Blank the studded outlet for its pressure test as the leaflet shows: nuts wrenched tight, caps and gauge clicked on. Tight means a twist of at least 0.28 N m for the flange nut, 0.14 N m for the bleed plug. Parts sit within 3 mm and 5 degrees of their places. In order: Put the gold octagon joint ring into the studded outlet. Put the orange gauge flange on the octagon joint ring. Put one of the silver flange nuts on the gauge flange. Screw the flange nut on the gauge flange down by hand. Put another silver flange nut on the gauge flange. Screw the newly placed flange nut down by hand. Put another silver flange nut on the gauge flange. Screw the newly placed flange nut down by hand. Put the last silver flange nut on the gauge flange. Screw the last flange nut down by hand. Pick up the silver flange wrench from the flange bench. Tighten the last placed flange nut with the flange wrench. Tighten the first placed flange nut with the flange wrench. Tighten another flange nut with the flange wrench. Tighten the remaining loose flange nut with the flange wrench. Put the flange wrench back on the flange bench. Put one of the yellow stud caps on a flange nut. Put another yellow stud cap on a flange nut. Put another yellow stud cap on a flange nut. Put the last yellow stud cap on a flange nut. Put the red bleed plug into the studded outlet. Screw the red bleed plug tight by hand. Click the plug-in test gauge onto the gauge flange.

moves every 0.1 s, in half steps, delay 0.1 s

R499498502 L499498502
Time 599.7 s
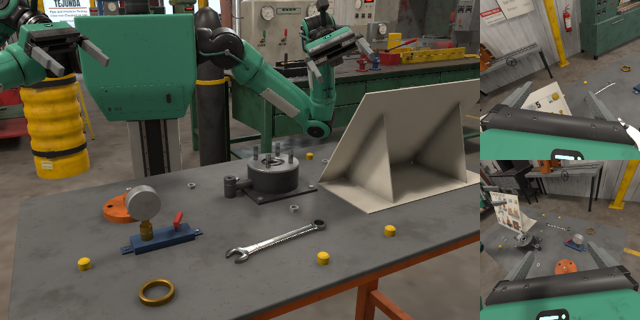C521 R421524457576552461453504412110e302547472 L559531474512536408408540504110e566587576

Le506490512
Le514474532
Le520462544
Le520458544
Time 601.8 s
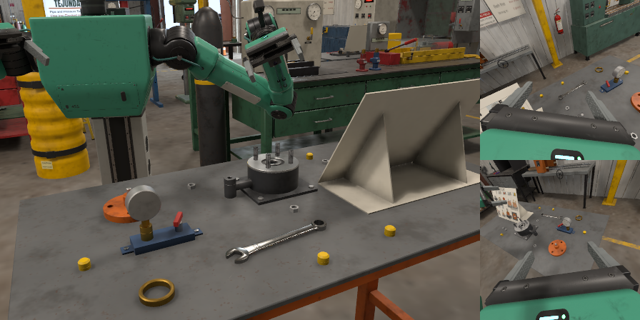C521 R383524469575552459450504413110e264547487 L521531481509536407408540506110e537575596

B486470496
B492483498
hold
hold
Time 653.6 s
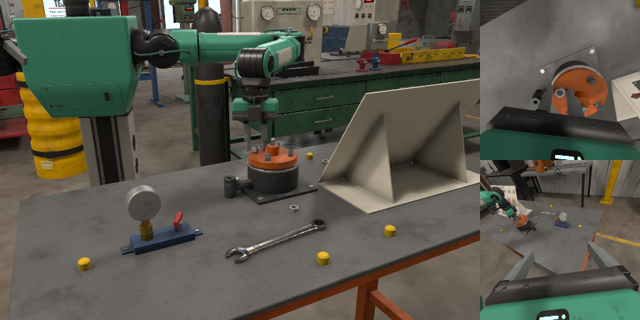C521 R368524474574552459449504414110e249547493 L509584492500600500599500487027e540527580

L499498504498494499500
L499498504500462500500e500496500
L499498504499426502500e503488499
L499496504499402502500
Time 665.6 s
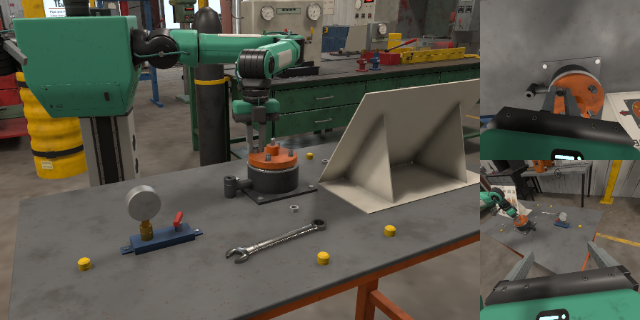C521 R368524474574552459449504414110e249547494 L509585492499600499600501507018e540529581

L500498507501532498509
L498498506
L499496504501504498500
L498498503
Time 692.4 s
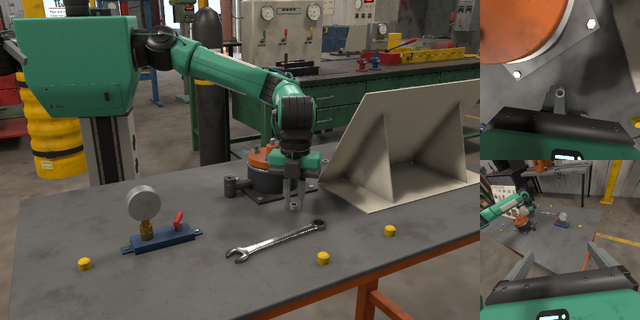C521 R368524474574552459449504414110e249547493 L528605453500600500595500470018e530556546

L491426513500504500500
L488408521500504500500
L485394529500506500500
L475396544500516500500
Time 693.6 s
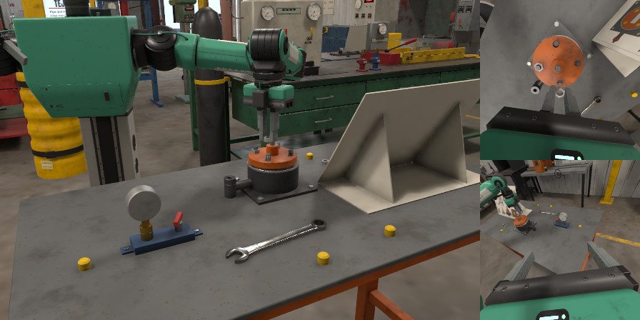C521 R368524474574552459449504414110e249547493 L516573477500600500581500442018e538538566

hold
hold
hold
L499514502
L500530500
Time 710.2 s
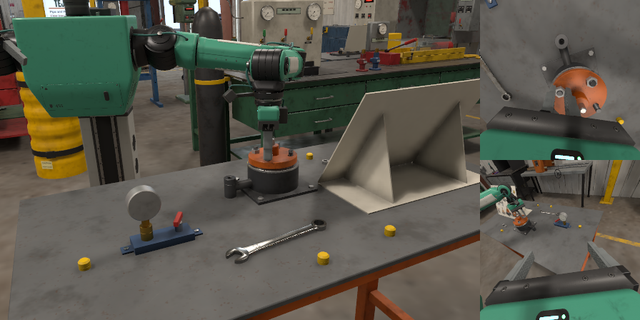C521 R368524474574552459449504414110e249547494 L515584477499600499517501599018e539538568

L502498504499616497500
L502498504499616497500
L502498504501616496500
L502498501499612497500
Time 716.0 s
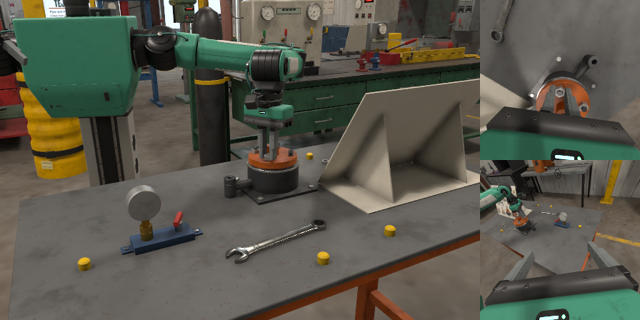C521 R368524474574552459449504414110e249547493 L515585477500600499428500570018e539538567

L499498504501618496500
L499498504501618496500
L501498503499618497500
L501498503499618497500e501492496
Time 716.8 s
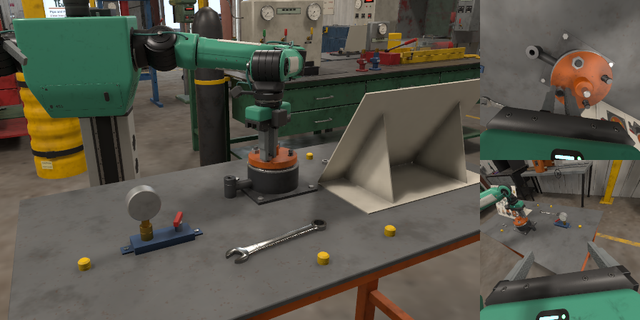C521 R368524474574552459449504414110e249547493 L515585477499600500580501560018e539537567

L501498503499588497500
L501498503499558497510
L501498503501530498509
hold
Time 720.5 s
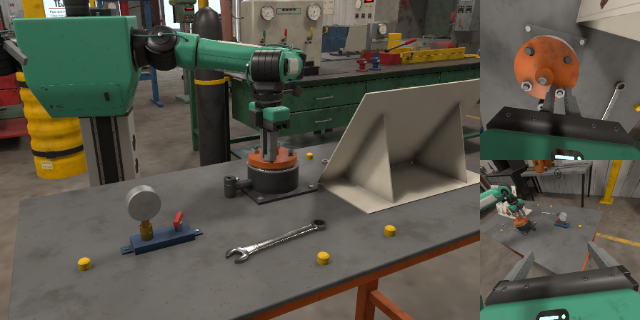C521 R368524474574552459449504414110e249547493 L516585477500600500545500411019e538539567

L498496503500506500500
L498498503500538500500
L498498503500574500500
L498498503501598498500
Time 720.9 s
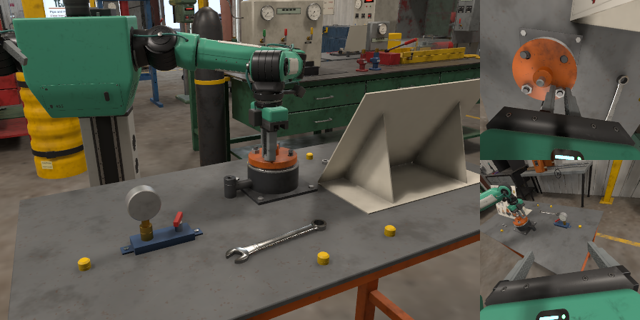C521 R368524474574552459449504414110e249547493 L516585477500600500529500404018e538539567

L498498503499610497500
L498498503499616497500
L498498503501618498500
L497498505501618498500
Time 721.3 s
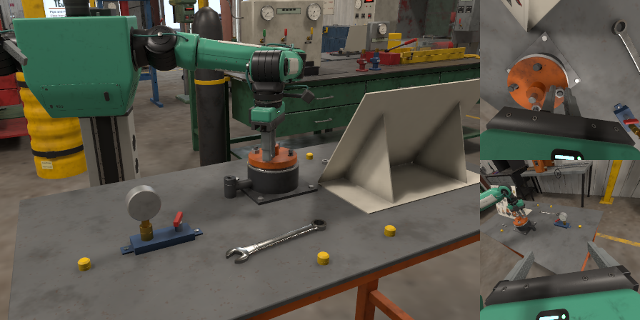C521 R368524473574552459449504414110e249547493 L516585477500600499450500413018e538538567

L497498505499616497500
L498498506499616497500
L498498506501616498500
L498498506502616497500
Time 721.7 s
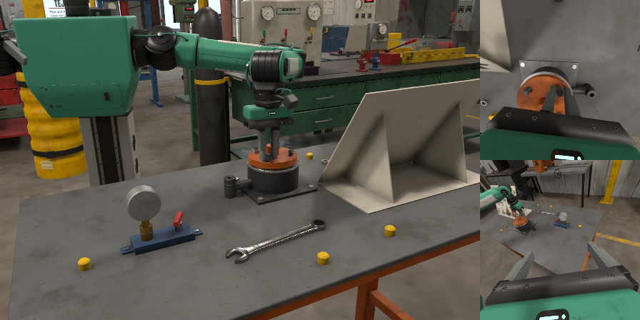C521 R368525473574552459449504414110e249547493 L516585476500600499402500481018e539538568

L498498506502618497500
L500498507502618497500
L501498506502616497500
L501498506501616496500
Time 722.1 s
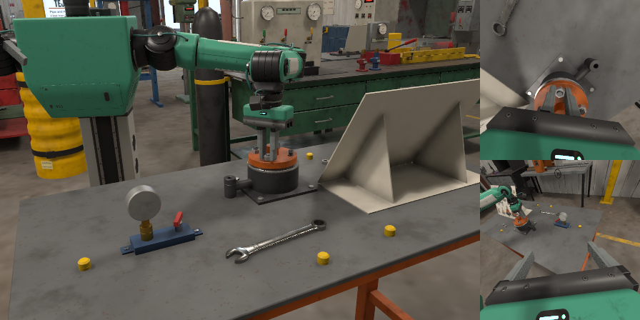C521 R368525473574552459449504414110e249547493 L515585476499600499421500562018e538538567

L501498506499618497500
L501498506499616497500
L502498504499616497500
L502498504499616497500
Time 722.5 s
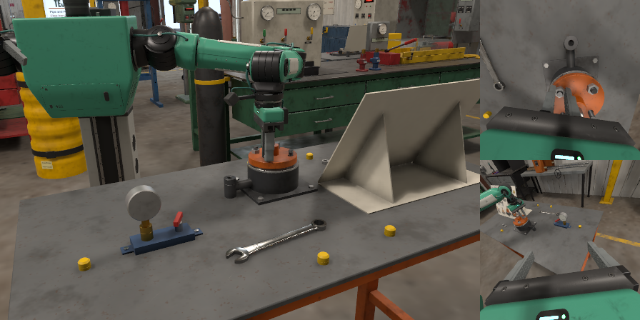C521 R368524474574552459449504414110e249547493 L515585477499600499495501600018e539538568

L502498504501618496500e501494496
L502498504501616496500
L502498504499616497500
L501498503499618497500
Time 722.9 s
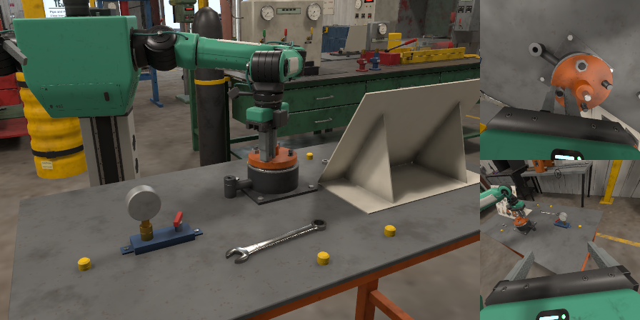C521 R368524474574552459449504414110e249547493 L515585477499600500573501569018e539537567

L501498503499612497500
L501498503499586497500
L501498503499558497510
L501496503499530497509
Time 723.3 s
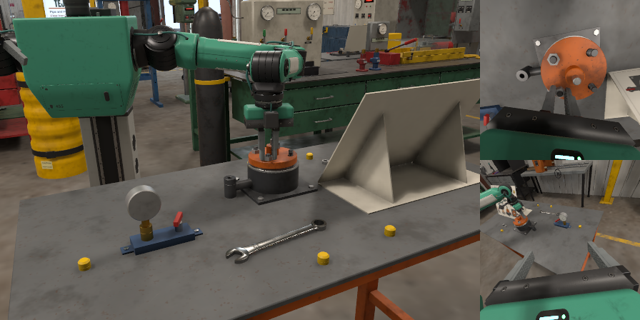C521 R368524474574552459449504414110e249547493 L516585477499600500600501504018e539537567

L499496502
hold
L497498501500500500500
hold
L499498502
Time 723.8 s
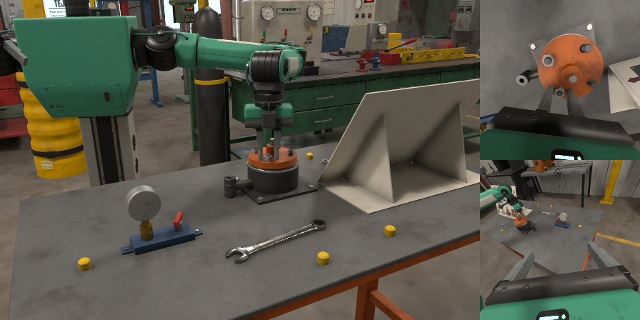C521 R368524474574552459449504414110e249547493 L516585477500600500600500495027e539537567

hold
hold
L498498503500462500500
L498498503500422500500
L499498502499398502500
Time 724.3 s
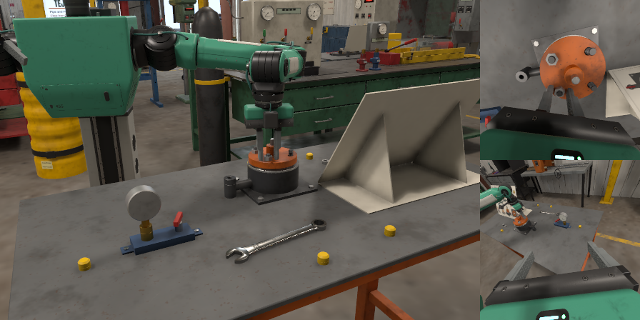C521 R368524474574552459449504414110e249547493 L516585477500600500599500514027e539537567

L497498501499390502500
L499496502499384502500
L499496502499384502500
L499498502499384502500
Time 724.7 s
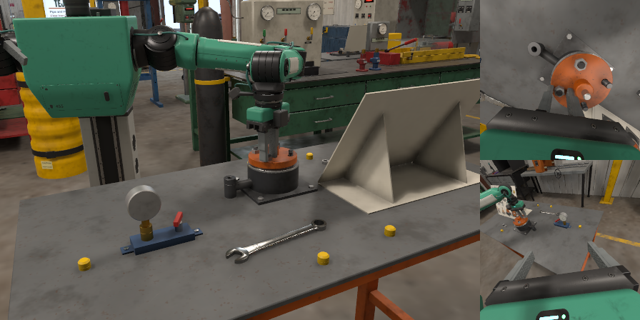C521 R368524474574552459449504414110e249547493 L516585477500600500557500582027e539537567

L496498502499384502500
L496498502500386500500
L499498502500386500500
L499498502499384502500
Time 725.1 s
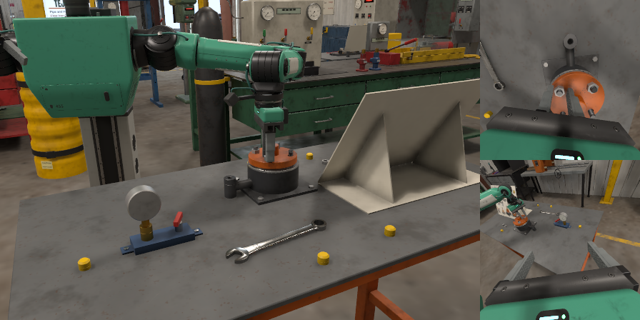C521 R368524474574552459449504414110e249547493 L516585477500600500486500599027e539537567

L499496502499384502500
L498496503499384502500
L498498503499384502500
L499498502499384502500
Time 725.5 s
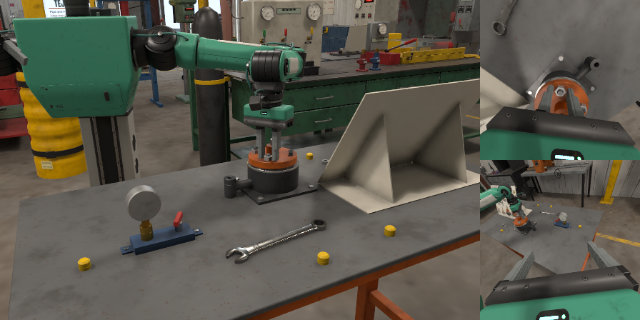C521 R368524474574552459449504414110e249547493 L516585477500600499411500545027e539538568

L499498502499384502500
L497498501500386500500
L497498501500384500500
L498498503499384502500
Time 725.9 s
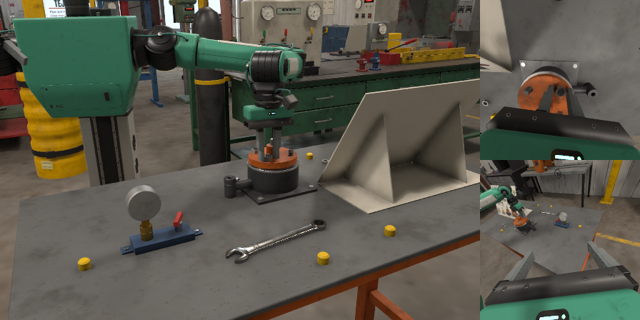C521 R368524474574552459449504414110e249547493 L516585477501600499408500462027e538538567

L498498503499386502500
L498498503499384502500
L499498502499384502500e499500494
L499496502500384500500
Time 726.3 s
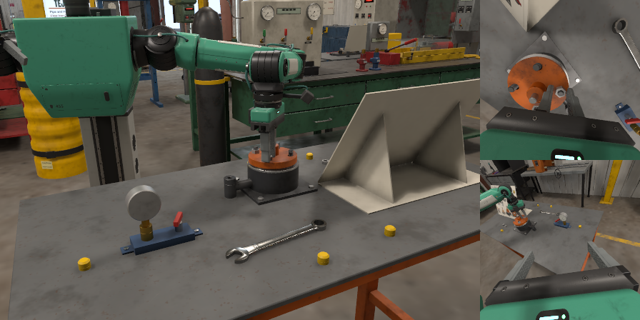C521 R368524474574552459449504414110e249547493 L516585477500600499469499405027e538539568

L499496502502390501500
L496498502501414503500
L499498502499442502486
L499498502498470499500
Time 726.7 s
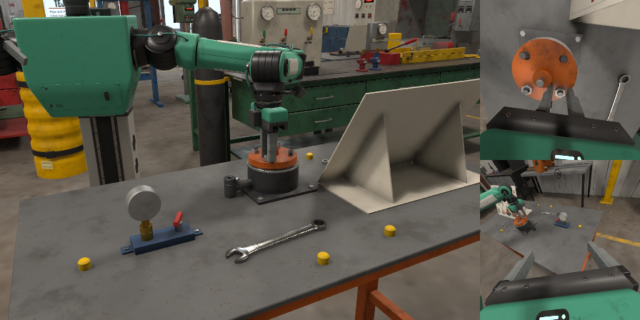C521 R368525474574552459449504414110e249547494 L516585477500600500538500408027e538539567

hold
hold
L496496502500506500500
L496498502500536500500
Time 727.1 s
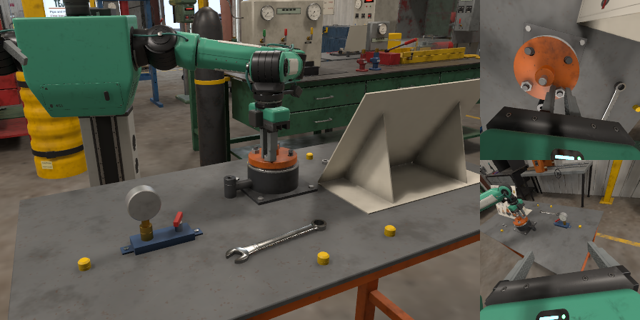C521 R368524474574552459449504414110e249547494 L516585477500600500546500411018e538539567

L496498502500570500500
L498498503501594498500
L498498503501604498500
L498498503499608497500
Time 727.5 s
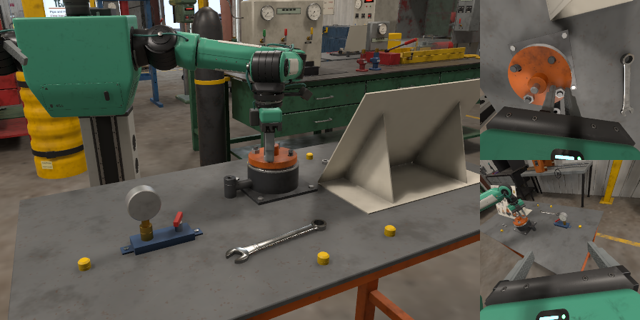C521 R368524474574552459449504414110e249547494 L516585477500600500504500400018e538539567

L497498505499608497500
L497498505501610498500
L497498505501610498500
L497498505501610498500
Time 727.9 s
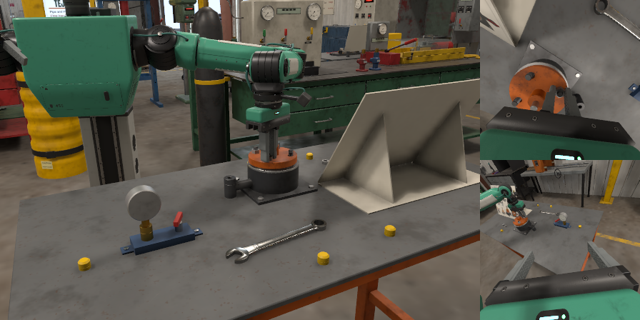C521 R368525473574552459449504414110e249547494 L516585476500600499424500434018e538538567

L498498506501610498500
L498498506501610498500
L498498506502610497500
L500498507501610496500
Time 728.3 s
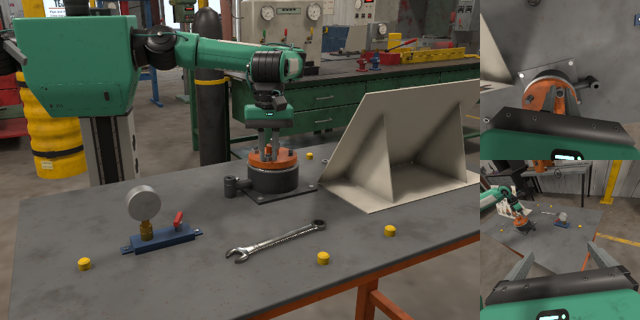C521 R368525473574552459449504414110e249547494 L515585476499600499400499509018e538538568

L500498507499610497500
L501498506502610497500
L501498506502610497500
L501498506501610496500
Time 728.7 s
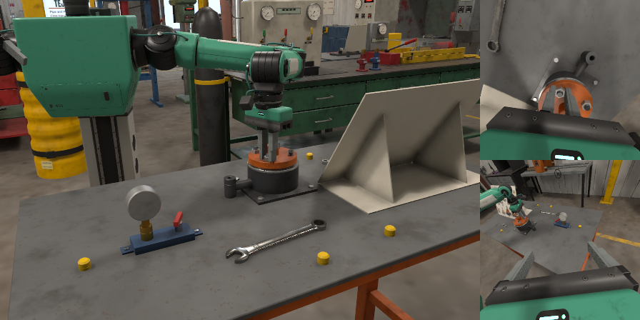C521 R368524474574552459449504414110e249547494 L515585476499600499430500572018e538538567

L501498506499610497500
L502498504499610497500
L502498504499604497500
L502498504499582497500
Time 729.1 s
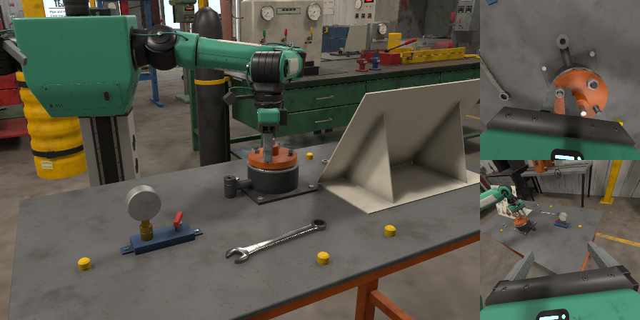C521 R368524474574552459449504414110e249547494 L515585477499600499504501600018e539538568

L502496504499556497500
L502496504499530497500
hold
hold
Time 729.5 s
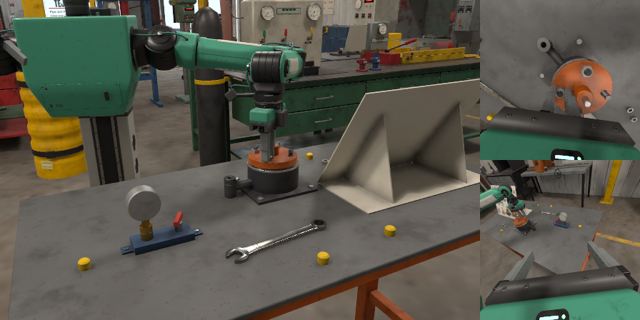C521 R368525473574552459449504414110e249547494 L515585477499600500546501589018e539538568

L503496502499506497500
L503496502499512497500
L503496502499516497500
L503496502499518497500
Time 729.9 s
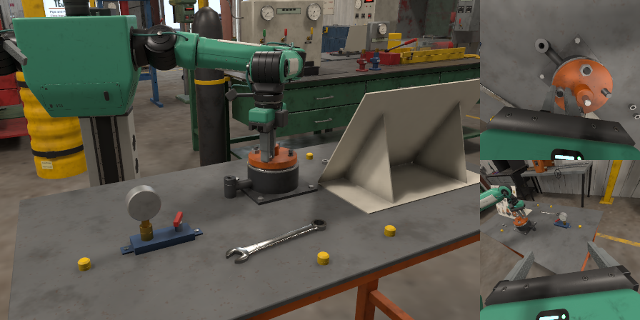C521 R368524474574552459449504414110e249547494 L515585477499600500551501586018e538538567

L503496502499520497500
L503496502499520497500
L502496501499520497500
L502496501499518497500
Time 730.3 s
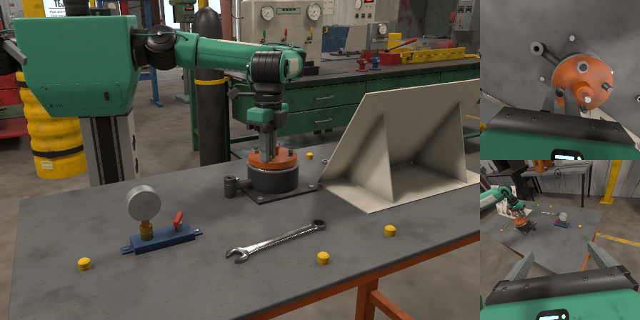C521 R368524474574552459449504414110e249547494 L515585477499600500563501578018e539538567

L502496501499518497500
L502496501499520497500
L502496501499520497500
L502496501498520499500
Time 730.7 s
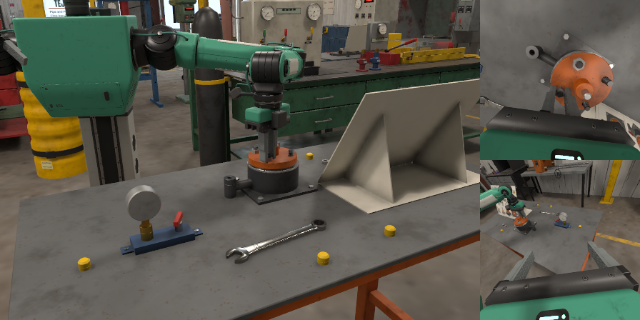C521 R368524474574552459449504414110e249547494 L515585477499600500573501569018e538538567

L502496501498520499500
L502496501499520497500
L502496501499520497500
L502496501498518499500
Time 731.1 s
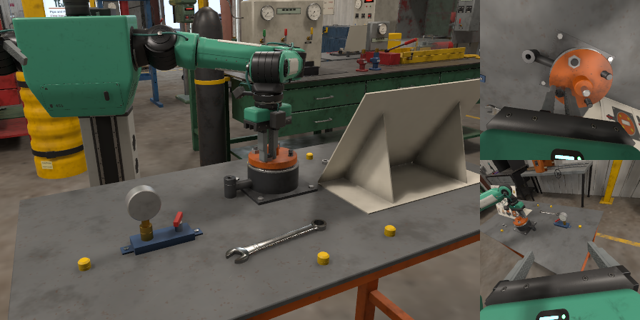C521 R368524474574552459449504414110e249547494 L515585477500600500582500558018e538538567

L502496501498514499500
L502496501498510499500
L502496501498508499500
L502496501498508499500
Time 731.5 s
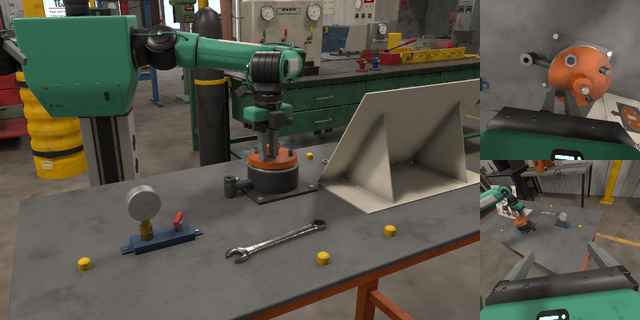C521 R368524474574552459449504414110e249547494 L515585477499600500586501551018e539538567

L499498502500498500500
hold
hold
hold
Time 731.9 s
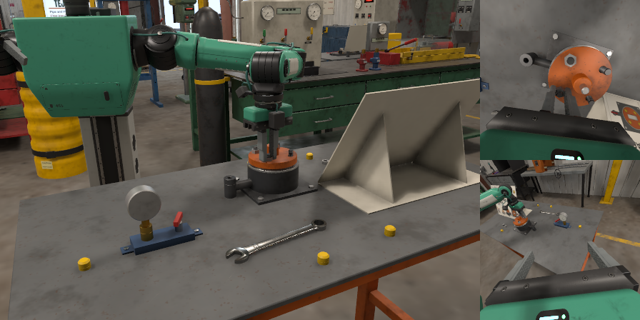C521 R368524474574552459449504414110e249547494 L515585477499600500586501550018e539538567

hold
L499498502500500500511
hold
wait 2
L498490503
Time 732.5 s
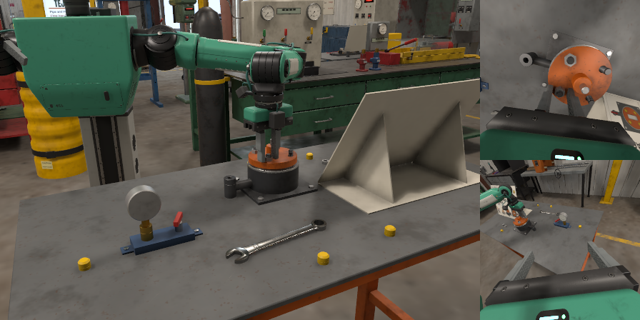C521 R368524474574552459449504414110e249547494 L515586477499600500586501551029e538538567

L498468503
L498450503
L498448503
L497456501
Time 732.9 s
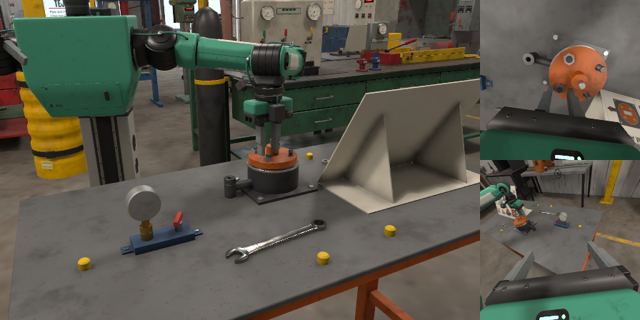C521 R368524474574552459449504414110e249547494 L515580477499600500586501551029e539537567

L497474501
hold
hold
hold
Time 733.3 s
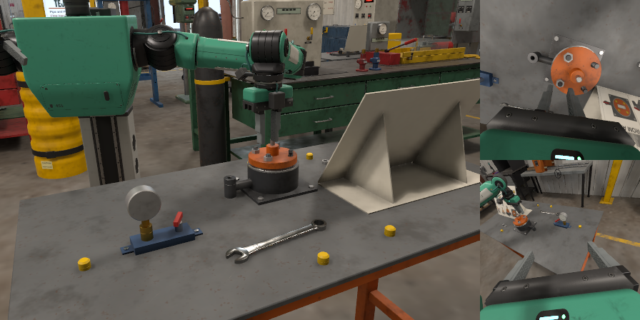C521 R368524474574552459449504414110e249547494 L515574477499600500586501551029e538537566

Le498512496
Le496526492
Le494536491
Le492542487
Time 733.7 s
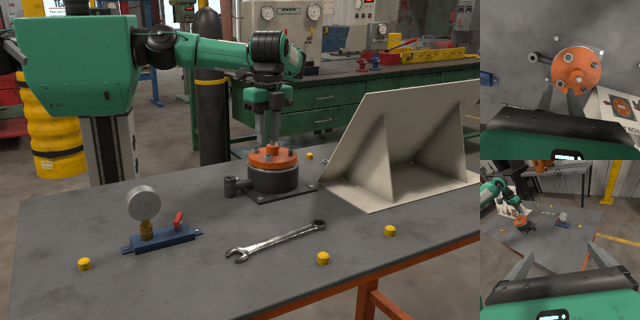C521 R368525474574552459449504414110e249546494 L515574477499600500586501551029e538539566

Le490544486
Le488546482
Le487546484
hold
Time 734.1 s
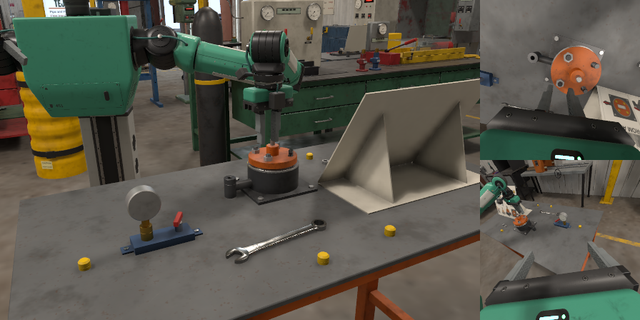C521 R368524474574552459449504414110e249547494 L515574477499600500586501551029e536547564

L498498503
hold
hold
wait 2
Le506480502
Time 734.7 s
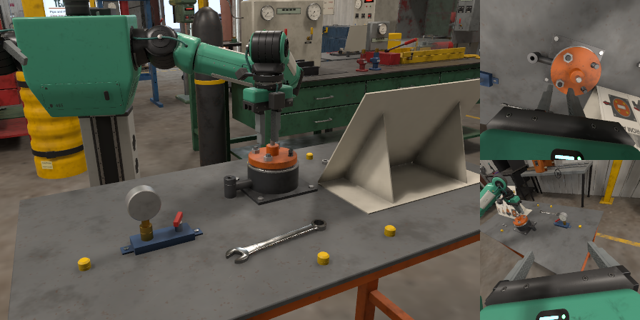C521 R368524474574552459449504414110e249547494 L515574477499600500586501551029e535550563

Le512458508
Le512450511
Le509456508
Le507462504
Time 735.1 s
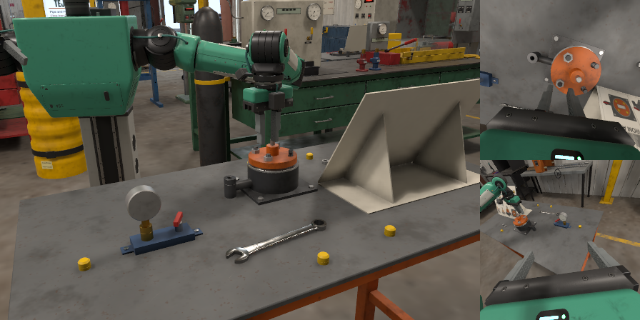C521 R368524474574552459449504414110e249547494 L515574477500600500586500550029e537543565

Le505468503
Le503474502
Le502480501
Le501482498
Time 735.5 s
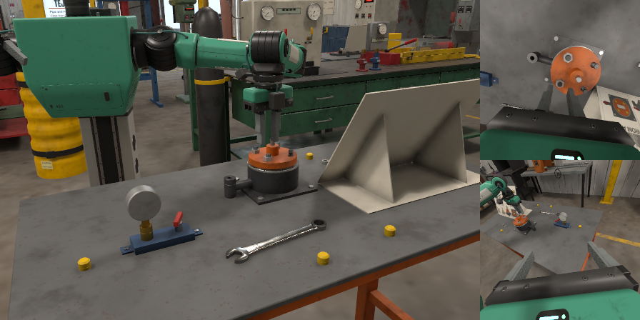C521 R368524474574552459449504414110e249547493 L515574477499600500586500551029e539535566

Le503478499
hold
Le501486498
Re499496502 Le501480498
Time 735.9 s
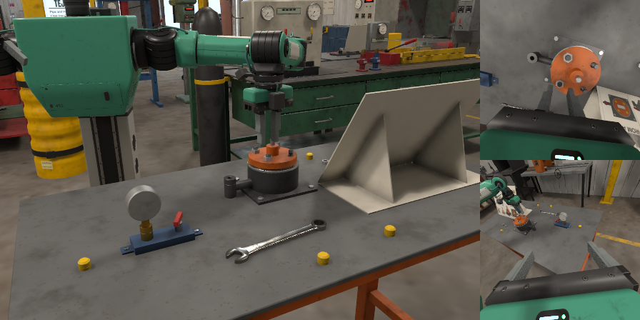C521 R368525474574552459449504414110e249547494 L515574477499600500586500551029e539531567

hold
Re500500500 Le501486498
hold
Re500502500 Le499484497
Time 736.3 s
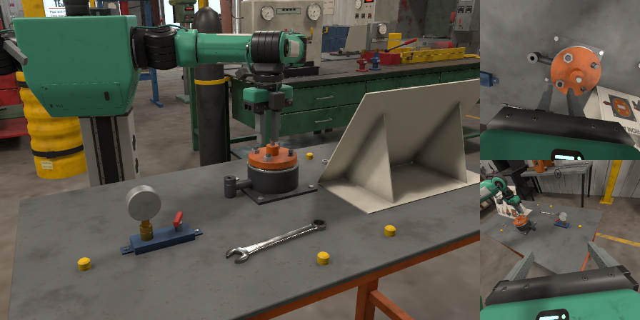C521 R368524474574552458449504414110e248546494 L515575477499600500586500551029e539527567

hold
Re500502500 Le499484497
hold
Re500504500 Le499484497
